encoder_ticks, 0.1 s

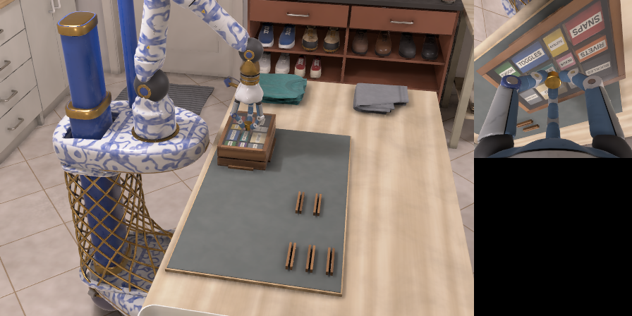R joints 9 3 10 129 0 49 -30, 373 4 107, -2 1 -100, 86 51 -2, 21, tips 0 -18 146, 15 10 146, -16 9 146. Torso joints 496. Base. Camera 641 -1584 1038, -16 82 -55, 98 19 0
2150,2086,2157,3518,2046,2603,1707,21,0,-18,146,15,10,146,-16,9,146,496,0,0,2048

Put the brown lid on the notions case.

2149,2090,2157,3523,2045,2593,1708,6,0,-2,137,-7,-4,132,2,-1,136,496,0,0,2048
